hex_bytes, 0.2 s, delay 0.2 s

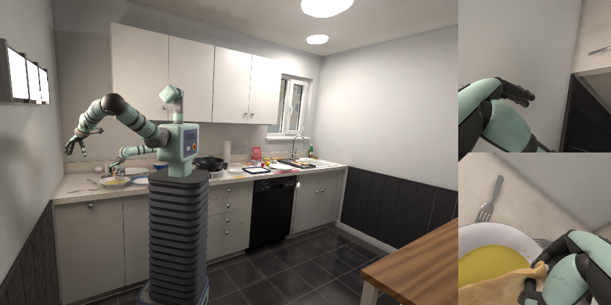R -862 497 1620, 5 100 0, -100 5 -6, 0, tips 14 28 91, 17 38 90, 5 38 53. L -792 243 1130, 0 100 0, 98 0 -21, 81, tips 13 10 103, 18 -89 104, 3 -89 105. Base. Camera 576, 1 17 99, 100 -5 0

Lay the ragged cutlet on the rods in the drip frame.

7FD7E568E79F802801FFF800800800800800800800800800800800800800800800000800800800800800800800800800800800800
